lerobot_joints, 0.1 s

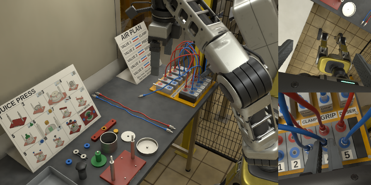R joints 85 120 -110 122 -120 34 -150, 308 -520 99, 58 -14 -80, -24 -97 0, 11. L joints 162 22 -128 68 149 -115 36, 362 181 563, 0 0 -100, 0 -100 0, 110. Torso joints 467. Base. Camera 183 828 952, 28 -75 -60, -93 -36 0
{"right_j1.pos": 85.0, "right_j2.pos": 119.8, "right_j3.pos": -109.6, "right_j4.pos": 122.2, "right_j5.pos": -119.9, "right_j6.pos": 34.3, "right_j7.pos": -149.8, "right_grip.pos": 10, "left_j1.pos": 162.0, "left_j2.pos": 22.4, "left_j3.pos": -128.0, "left_j4.pos": 67.5, "left_j5.pos": 149.0, "left_j6.pos": -115.1, "left_j7.pos": 35.7, "left_grip.pos": 100, "t1.pos": 467.0, "forward.pos": 0.0, "left.pos": 0.0, "turn_left.pos": 0.0}

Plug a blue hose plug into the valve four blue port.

{"right_j1.pos": 85.7, "right_j2.pos": 118.6, "right_j3.pos": -113.1, "right_j4.pos": 121.1, "right_j5.pos": -123.8, "right_j6.pos": 32.2, "right_j7.pos": -146.7, "right_grip.pos": 0, "left_j1.pos": 161.9, "left_j2.pos": 22.4, "left_j3.pos": -128.0, "left_j4.pos": 67.6, "left_j5.pos": 149.0, "left_j6.pos": -115.0, "left_j7.pos": 35.7, "left_grip.pos": 100, "t1.pos": 467.5, "forward.pos": 0.0, "left.pos": 0.1, "turn_left.pos": 0.0}
